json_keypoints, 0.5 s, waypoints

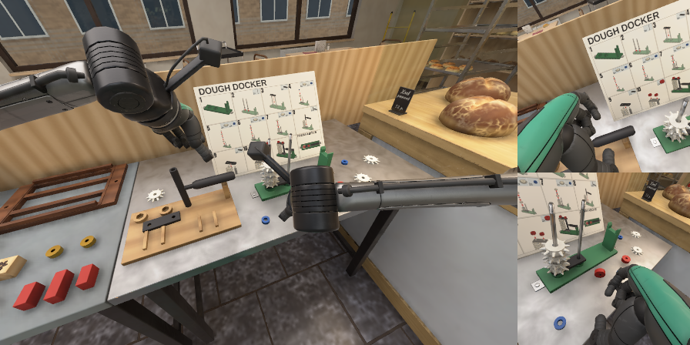R 498 1 80, 20 31 -93, 83 -55 -1, 18, tips 17 24 107, 17 70 108, 7 44 74, -10 40 66, -22 39 60. L 533 195 202, 19 -26 -95, -82 -57 -1, 30, tips 16 -16 107, 16 -78 107, 6 -43 74, -10 -40 66, -22 -39 59. Base. Head 10 24. Camera 213 16 418, 75 16 -64, 17 -98 -5
{"right": {"points": [474.5, -36.5, 191.9, 482.7, 11.5, 80.6, 514.2, -9.4, 80.3], "thumb": [16.6, 23.9, 106.6], "index": [17.0, 69.8, 108.3], "middle": [6.5, 43.6, 74.1], "ring": [-10.0, 40.2, 66.4], "little": [-21.6, 38.7, 59.5]}, "left": {"points": [510.0, 225.8, 315.5, 512.2, 180.7, 201.6, 553.4, 209.0, 202.2], "thumb": [15.6, -15.6, 107.3], "index": [16.1, -77.7, 107.2], "middle": [6.5, -43.5, 74.3], "ring": [-10.2, -39.9, 65.7], "little": [-21.7, -39.0, 59.2]}, "base": [0.0, 0.0, 0.000], "head": [0.174, 0.418]}

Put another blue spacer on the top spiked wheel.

{"right": {"points": [470.2, 27.5, 140.6, 483.4, 80.0, 31.9, 514.1, 58.2, 31.6], "index": [17.0, 69.3, 108.2], "middle": [6.6, 43.6, 74.2], "ring": [-10.0, 40.2, 66.3], "little": [-21.3, 39.1, 59.2]}, "left": {"points": [481.8, 271.1, 345.7, 475.6, 230.6, 230.2, 519.2, 255.7, 230.0], "thumb": [15.3, -15.4, 107.3], "index": [16.1, -77.8, 107.2], "middle": [6.5, -43.5, 74.4], "ring": [-10.3, -40.0, 65.8], "little": [-21.4, -39.0, 59.2]}, "base": [0.0, 0.1, 0.000], "head": [0.172, 0.419]}
